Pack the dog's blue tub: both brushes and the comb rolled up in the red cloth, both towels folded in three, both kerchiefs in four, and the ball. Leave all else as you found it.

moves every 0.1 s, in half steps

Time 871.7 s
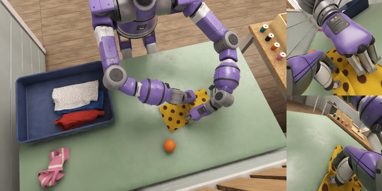C569 R563756343500600500593500538030t515523625i521568625m504567625r487567621e473684343 L572756320500600500592501538030t515478624i521432626m504433625r488435622e610699397

Rt500505500i500495500m500495500r500495500 Lt500496500i500506500m500505500r500506500
Rt500506500i500495500m500495500r500495500 Lt500496500i500507499m500505500r500506500
Rt500506500i500495500m500495500r500495500 Lt500495500i500507499m500505500r500506499
Rt500507500i500495500m500495500r500495500 Lt500495500i500506500m500505500r500506499
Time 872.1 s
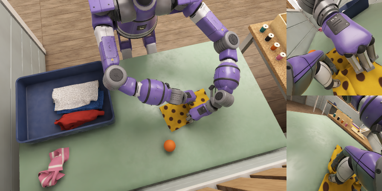C569 R563756343500600500593500538019t514527625i521562625m504561625r487560622e473684343 L572756320500600500592500538020t515475624i521440625m504439625r488442622e610699397

Rt501507500i500495500m500495500r500495500 Lt500495500i500504500m500505500r500506500
Rt501507500i500495500m500495500r500495500 Lt499494500i500505500m500505500
Rt501508499i500494500m500495500r500495500 Lt499493500i500506500m500505500r500505500
Rt500508499i500494500m500495500r500495500 Lt499493500i500506500m500505500r500506500
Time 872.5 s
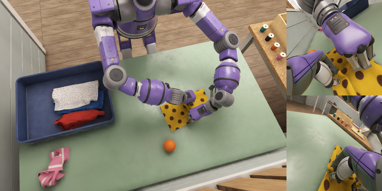C569 R563756343500600499593500538008t515533625i521556626m504555626r487554622e473684343 L572756320500600500592500538011t515471625i521445626m504445625r487449622e610699397

Rt500508499i500494499m500494499r500495500 Lt500498499i500506499m500505500
Rt500502500i500493499m500494500r500495500 L500508500500502500500i500507498m500506499
Rm500495500r500496500 Lt500496499i500502499m500502499
Rt501508498i499496499m500498499 Lt501485497i500506498m501502499
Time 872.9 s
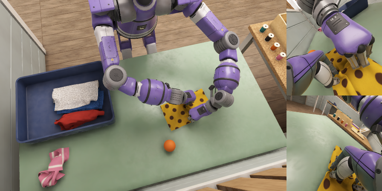C569 R563756343500600500593500538001t514534625i521551626m504549626r487548622e473684343 L572756320500600499593500537004t515470624i521451625m504451625r487453622e610699397

Rt502521493i499491496m501495497 Lt502475492i499511495m501504497
Rt504531488i498485493m501493495 Lt503470488i498516493m501507496
Rt504533486i498483492m501491495 Lt503471488
Lm500507496
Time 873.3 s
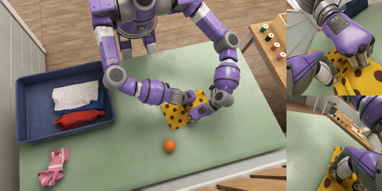C569 R563756343500600500593500538000t514538625i524550625m504550626r487547622e473684343 L572756320500600499593500537000t516465624i522451625m505450625r487453622e610699397

Rt504531486 Lt503470487i497517492m500508496
Lm500509496
L501508502
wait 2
Lt503469487
hold
Li498518491
hold
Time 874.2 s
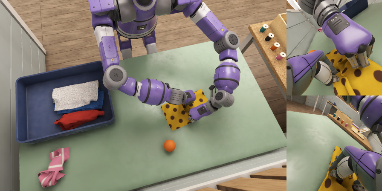C569 R563756343500600500593500538000t514538625i523551626m503550626r487547622e473684343 L572756320500600499593500537000t515465624i521450625m503452625r487453622e610699397

hold
hold
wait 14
R499496498 L501496502
R499484498 L501484502
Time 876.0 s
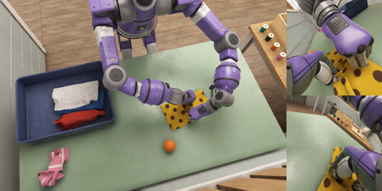C569 R563756343500600500593500538000t514538625i523551626m503550626r487547622e473684343 L572756320500600500593500537000t515464624i520450626m503452625r487453622e610698397

R500474500 L502476499
R498472501 L500472500
R498472501 L498472501
R500472500 L500472500
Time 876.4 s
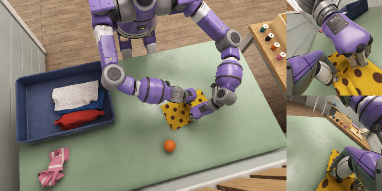C569 R563749343500600500593500538000t513538625i523551626m503550626r487547622e472681342 L572749320500600500593500537000t515464624i520450626m503452625r487453622e611696397

R503472501 L500472500
R500474500e502478496 L500474500
R500472500 L500474500e508482497
R500474500 L500474500
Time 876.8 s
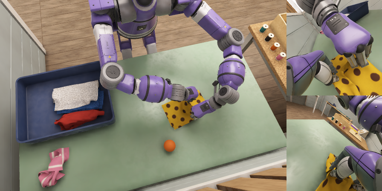C569 R563743343500600500593500538000t513538625i523551626m503550626r487547622e471676341 L572743320500600500593500537000t515464624i520450626m503452625r487453622e612693397

R500484500 L500484500
R500496500
hold
hold
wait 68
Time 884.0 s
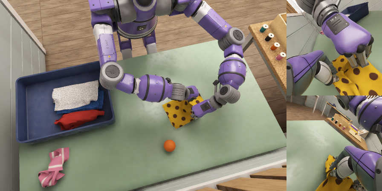C569 R563742343500600500593500538000t513538625i523551626m503550626r487547622e471675341 L572742320500600500593500537000t515464624i520450626m503452625r487453622e613692397

R500482500 L500482500
R500466500 L500466500
R498458501 L500458500
R499462503 L498460501
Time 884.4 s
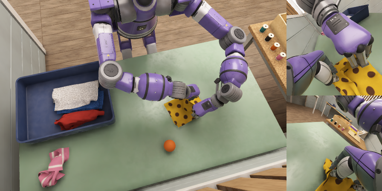C569 R563736343500600500593500538000t513538625i523551626m503550626r487547622e470672341 L572736320500600500593500537000t515464624i520450626m503452625r487453622e613690397

R499460503 L498460501
R499462503501502502500 L501462502
R498460504e497470499 L499460503500502500500
R500460507500502500500e496468501 L498460504
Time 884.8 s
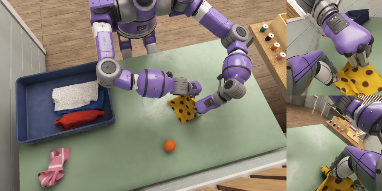C569 R563727344500600500593500537000t513538625i523551626m503550626r487547622e469667340 L572728320500600500593500537000t515464624i520450626m503452625r487453622e614687397

R496460512e488470501 L495460511501502502500
R495458521501502497500e486470500 L493458519501504502500
R491462530502504496500 L490462528499504503500
R487466538501506494500 L486466536499504506500
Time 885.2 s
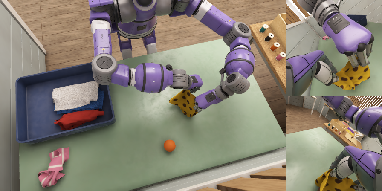C569 R562720347501600500594499535000t513538625i523551626m503550626r487547622e466660341 L571720323499600499594501535000t515464624i520450626m503452625r487453622e616684398

R485470546501504494500 L484472544500506507500
R485474546503504493500 L484474547499506506500
R485478546504504495500 L484478547499504506500
R485482549504504495500e482466505 L482480548500504507500e519492535
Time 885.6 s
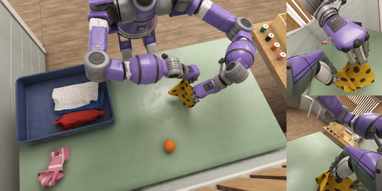C569 R559713358506600501595494531000t513538625i523551626m503550626r487547622e461655341 L567713334495600498595506531000t515464624i520450626m503452625r487453622e621683405

R486486551501504494500e486462507 L482486548500504507500e518490534
R484488552502504496500e488466508 L483488550499504506500
R484490552502504496500 L483492550499504506500
R485490553502504496500 L481492551499506503500
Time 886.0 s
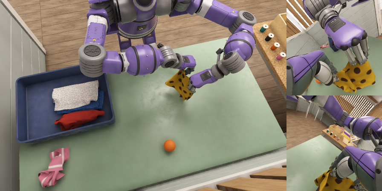C569 R556710369510599502595490528000t513538625i523551626m503550626r487547622e458647343 L563710345490600497595510528000t515464624i520450626m503452625r487453622e624681413

R484494554502504499500 L481494551499506503500
R485496553502504499500 L483494550501504504500
R485496553502504496500 L484496552501504504500
R485496553502504496500e503486505 L484496552499504503500
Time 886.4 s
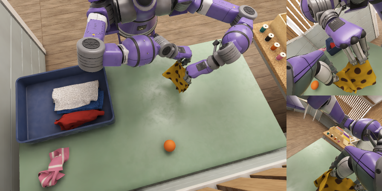C569 R552709381512599503596487525000t513539625i523551626m503550626r487547622e458641345 L559709356488599497596512525000t515464624i520450626m503452625r487453622e627680421

R485498553502504499500e508494502 L484498552499504503500
R486500551e512502499 L485498549499504503500
R492500532502502499500 L490500528
hold
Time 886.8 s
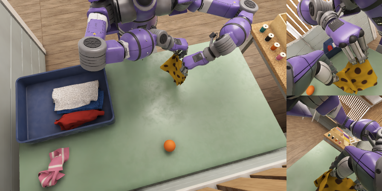C569 R550708391513599503596486523000t513539625i523551626m503550626r487547622e460641345 L556708366487599497596513523000t515464624i520450626m503452625r487453622e629679428

L500500500
hold
hold
hold
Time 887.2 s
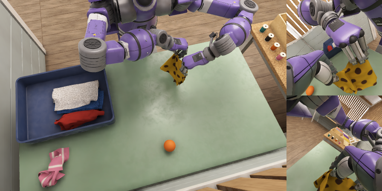C569 R550708391514599503596486523000t513539625i523551626m503550626r487547622e460641345 L556708366487599497596514522000t515464624i520450626m503452625r487453622e629679428

hold
hold
hold
hold
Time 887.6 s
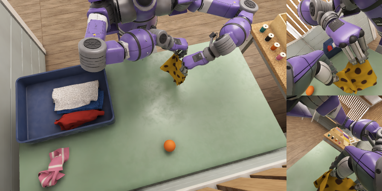C569 R550708391514599503596486523000t513539625i523551626m503550626r487547622e460641345 L556708366487599497596514522000t515464624i520450626m503452625r487453622e629679428

hold
hold
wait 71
B500499500
B500496500
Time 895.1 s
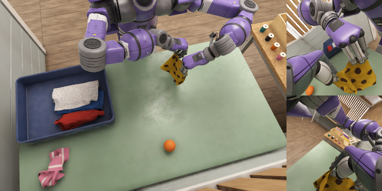C569 R550708391514599503596486523000t513539625i523551626m503550626r487547622e460641344 L556708366487599497596514522000t515464624i520450626m503452625r487453622e629679428

B499492500
B499487500
B499484500
B498481500
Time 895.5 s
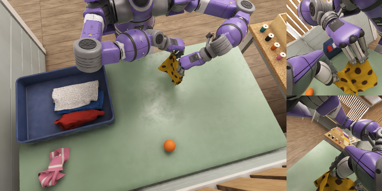C569 R545708390514599503596486523000t513539625i523551626m503550626r487547622e455641344 L551708365487599497596514522000t515464624i520450626m503452625r487453622e624679427

B498478500
B498474500
B498472500
B498470500
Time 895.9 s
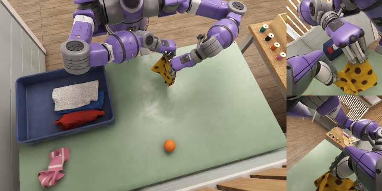C569 R534708389514599503596486523000t513539625i523551626m503550626r487547622e444641342 L540708364487599497596514522000t515464624i520450626m503452625r487453622e613679425

B498467500
B497465500
B497464501
B497463501
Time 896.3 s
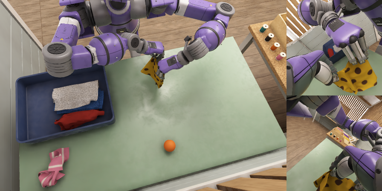C569 R519708386514599503596486523000t513539625i523551626m503550626r487547622e429641340 L525708361487599497596514522000t515464624i520450626m503452625r487453622e598679423

B497462500
B497462500
B497461500
B497462500
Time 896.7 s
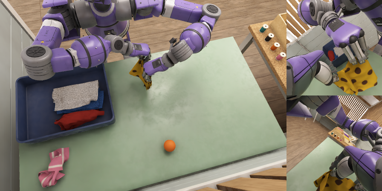C569 R503708384514599503596486523000t513539625i523551626m503550626r487547622e413641337 L509708359487599497596514523000t515464624i520450626m503452625r487453622e582679421

B497462500
B497464500
B497465500
B497467500
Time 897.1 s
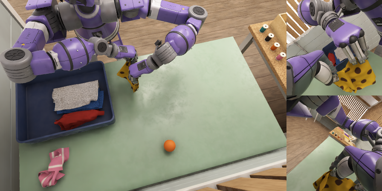C569 R486708381514599503596486523000t514539625i523551626m503550626r487547622e397641334 L493708356487599497596514523000t515464624i520450626m503452625r487453622e565679418

B498469500
B498472500
B498475500
B498477500
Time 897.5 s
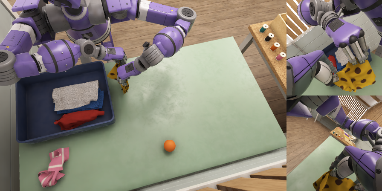C569 R475708379514599503596486523000t514539625i523551626m503550626r487547622e384641332 L481708354487599497596514523000t515464624i520450626m503452625r487453622e553679416

B499480501
B499484501
B499487500
B499491499
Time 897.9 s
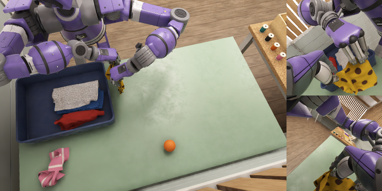C569 R467708378514599503596486523000t514539625i523551626m503550626r487547622e377641331 L473708353487599497596514523000t515464624i520450626m503452625r487453622e546679415

L500500500 B499495500
hold
hold
hold
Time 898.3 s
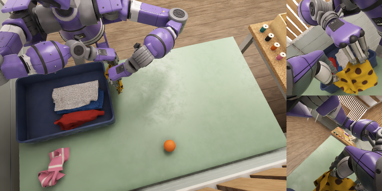C569 R466708378514599503596486523000t514539625i523551626m503550626r487547622e376641331 L472708353487599497596514523000t515464624i520450626m503452625r487453622e544679415

hold
hold
hold
hold
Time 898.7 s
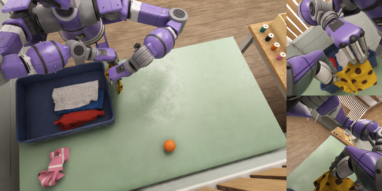C569 R465708378514599503596486523000t514539625i523551626m503550626r487547622e376641331 L472708353487599497596514523000t515464624i520450626m503452625r487453622e544679415

hold
hold
hold
hold
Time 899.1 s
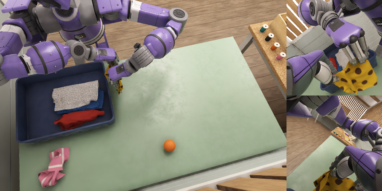C569 R465708378514599503596486523000t514539625i523551626m503550626r487547622e376641331 L472708353487599497596514523000t515464624i520450626m503452625r487453622e544679415

hold
hold
hold
hold
hold
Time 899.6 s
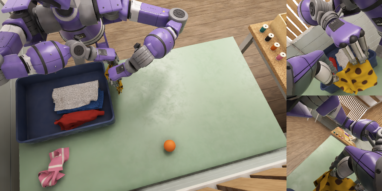C569 R465708378514599503596486523000t514539625i523551626m503550626r487547622e376641331 L472708353487599497596514523000t515464624i520450626m503452625r487453622e544679415

hold
hold
hold
hold
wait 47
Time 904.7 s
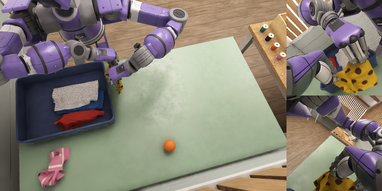C569 R465708378514599503596486523000t514539625i523551626m503550626r487547622e376641331 L472708353487599497596514523000t515464624i520450626m503452625r487453622e544679415

R490500492 L490500492
R480500485 L480500485
R476502482 L476502482
R476502482 L476502482
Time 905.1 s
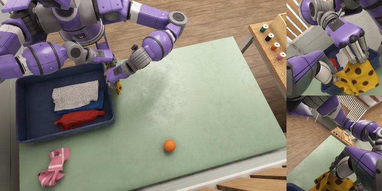C569 R463708376514599503596486523000t514539625i523551626m503550626r487547622e371641331 L469708351487599497596514523000t515464624i520450626m503452625r487453622e543680410

R477502484 L477502484
R475502485 L475502485
R474504486 L474502486
R475504488 L474504486
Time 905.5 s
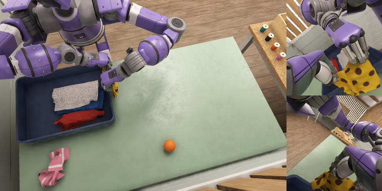C569 R457709372514599503596486523000t514539625i523551626m503550626r487547622e364641332 L463709347487599497596514523000t515464624i520450626m503452625r487453622e541682404

R475504488 L475504488
R473504489e470494509 L474504491
R473504492 L473504492499500498500
R473506492 L473506492
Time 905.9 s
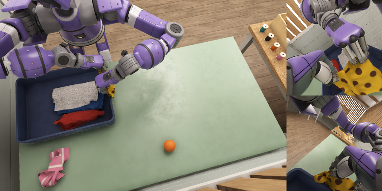C569 R451710370514599503596486523000t514539625i523551626m503550626r487547622e357641333 L457710345487599497597513523000t515464624i520450626m503452625r487453622e538684398

R474506491 L474506491501500497500
R474506491 L472506490
R473508492 L473508492501500497500
R473508492 L474510494501500497500
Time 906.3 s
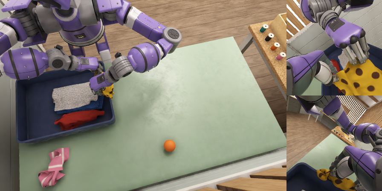C569 R445712368514599503596486523000t514539625i523551626m503550626r487547622e350642335 L451712343489599498597511523000t515464624i520450626m503452625r487453622e535686392

R474508494 L474508494499500496500e484496472
R477508491 L474506494499500496500
R487506495 L485504496
L494502499
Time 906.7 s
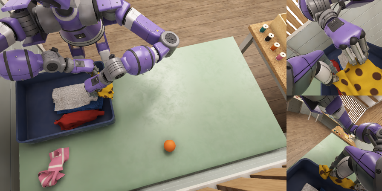C569 R440713366514599503596486523000t514539625i523551626m503550626r487547622e344643337 L446713342492600498597509523000t515464624i520450626m503452625r487453622e532686387

R500500500
hold
hold
hold
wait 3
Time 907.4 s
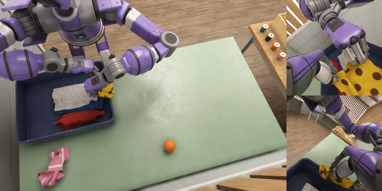C569 R440713366514599503596486523000t514539625i523551626m503550626r487547622e344643337 L446713341492600498597509523000t515464624i520450626m503452625r487453622e532686387

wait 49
R501500497 L502500496 B499500500
R501500494 L503500491 B496500500
R502500489 L503500486 B493500499
R503500483 L504500485 B491500499
